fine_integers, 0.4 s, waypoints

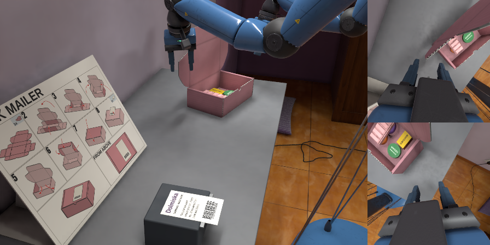R 591 -236 138, 16 29 -94, 82 -57 -3, 50. L 643 177 177, 11 -25 -96, -79 -61 6, 49. Base. Camera -31 1074 575, 52 -71 -47, -80 -60 1
59098,-23579,13843,-25971,-13560,-4124,4997,64333,17698,17668,26543,-12907,3140,4913,0,0,0

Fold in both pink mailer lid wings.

65308,-18567,20385,-21303,-18948,-3828,4997,65882,17425,20988,22060,-18288,3575,4913,-7,5,1
